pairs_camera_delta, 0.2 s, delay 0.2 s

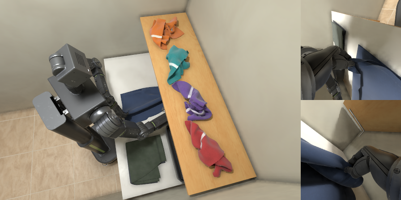R 171 -43 1325, 1 -28 96, 12 -95 -28, 0, tips 15 25 104, 18 39 104, 3 36 104, -10 38 102, -24 40 92. L -193 96 1222, 56 4 83, -20 -96 19, 0, tips 15 -46 103, 16 -59 105, 3 -54 105, -10 -50 103, -24 -52 92. Base. Camera 1256, 6 -40 -92

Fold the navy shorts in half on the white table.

R: position x=+2 y=+3 z=+3 rotation rx=-1.2 ry=+0.0 rz=-0.2 thumb thumb_x=+3 thumb_y=+38 thumb_z=-22 index index_x=-4 index_y=-22 index_z=-14 middle middle_x=+2 middle_y=-9 middle_z=-6 ring ring_x=+0 ring_y=+0 ring_z=+0 little little_x=+0 little_y=+1 little_z=+0 | L: position x=-1 y=+5 z=+5 rotation rx=-0.3 ry=-1.5 rz=+1.1 thumb thumb_x=+4 thumb_y=-34 thumb_z=-26 index index_x=+1 index_y=+24 index_z=-8 middle middle_x=+0 middle_y=+12 middle_z=-6 little little_x=+0 little_y=+0 little_z=+0 | base forward=+0 left=+0 turn_left=+0.0
